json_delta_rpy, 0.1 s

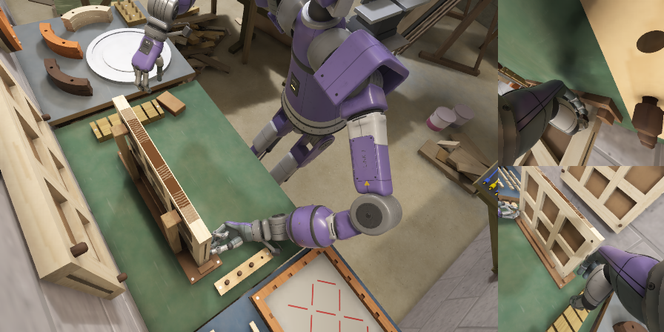R 458 -181 251, 0 0 -100, 81 58 0, 44, tips 15 17 124, 24 76 125, 7 76 125, -10 40 66. L 452 337 53, 98 19 2, -16 77 62, 5, tips 14 -37 124, 24 -58 125, 6 -56 124, -10 -43 56. Base. Camera 559 517 927, -33 -40 -85, -89 42 15

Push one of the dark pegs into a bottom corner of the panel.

{"right": {"grip": 0.47}, "left": {"grip": 0.00}}
